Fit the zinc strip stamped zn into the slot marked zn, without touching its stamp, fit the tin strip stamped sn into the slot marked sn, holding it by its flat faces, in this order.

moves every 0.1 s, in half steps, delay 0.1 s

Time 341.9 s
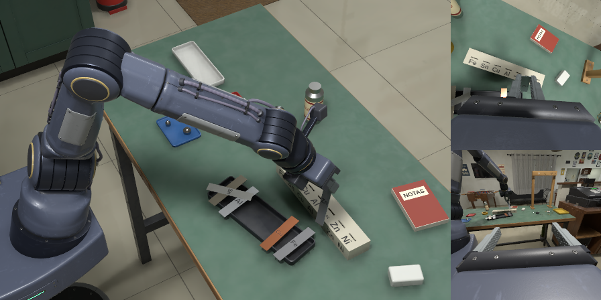C547 R391747366594507534534493406110e303685388 L540766471551582525563484424019e441679456

L520494490531516480500
L520496492531514480500
L519498496529514478500
L517500495529516479500
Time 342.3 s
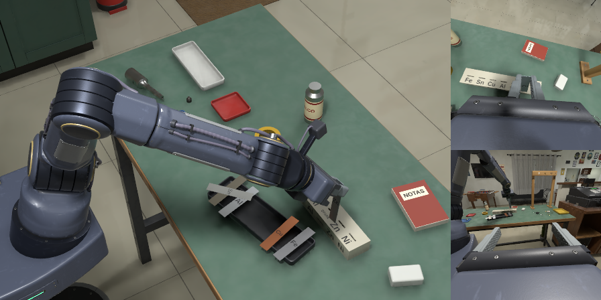C547 R391747366594507534534493406110e303685388 L544766469566567536552494415019e439687437

L511500498517510487500
hold
hold
hold
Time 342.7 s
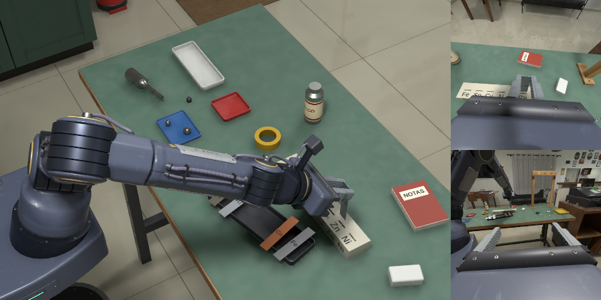C547 R391747366594507534534493406110e303685388 L546766468573557538546500411019e438692430

hold
hold
hold
L500500502
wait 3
L500508502
